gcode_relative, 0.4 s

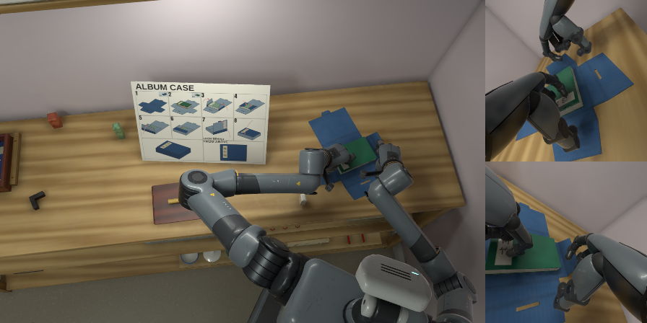R 591 39 832, 11 2 -99, 97 23 11, 28, tips 17 15 108, 27 77 109, 6 44 75, -13 40 67. L 525 159 808, 9 -5 -100, -86 49 -10, 38, tips 17 -9 114, 27 -84 116, 6 -44 75, -13 -40 66. Base. Camera -114 195 2209, 34 17 -93, 44 -90 0

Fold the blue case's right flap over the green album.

T1 G91 G1 X26.6 Y-22.2 Z5.2 A-1.6 B6.9 C-10.9 S28.7
T2 G91 G1 X0.0 Y0.0 Z0.0 A0.0 B0.0 C0.0 S38.9
T2 M100 (index) 0.0 1.0 0.6
